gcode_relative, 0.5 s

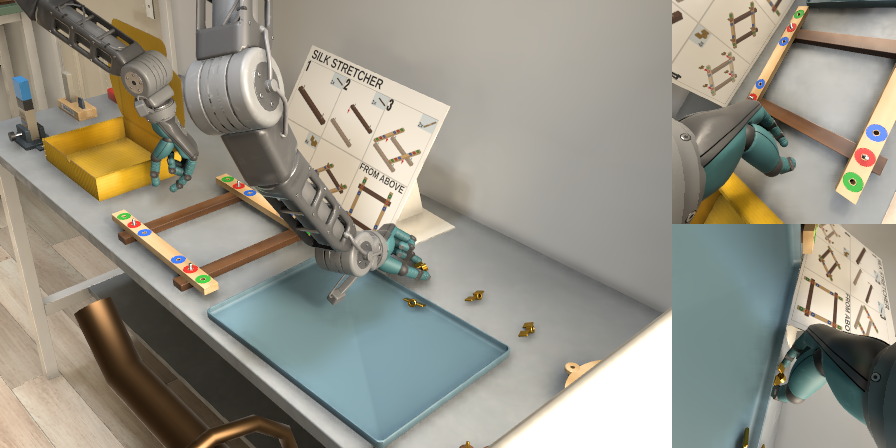R 290 -365 814, 79 -29 -54, 35 93 2, 21, tips 15 22 125, 16 72 126, 6 44 67, -10 42 60. L -8 79 862, -40 15 -90, -85 31 43, 10, tips 15 -29 124, 16 -64 125, 6 -43 74, -10 -40 66. Base. Camera -451 -1297 1599, 45 73 -51, 85 -52 0

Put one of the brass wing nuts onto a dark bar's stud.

T1 G91 G1 X-45.0 Y45.0 Z54.7 A8.1 B20.0 C-2.1 S5.5
T1 M100 (thumb) -1.1 0.8 0.3
T2 G91 G1 X0.0 Y0.0 Z0.0 A0.0 B0.0 C0.0 S10.1
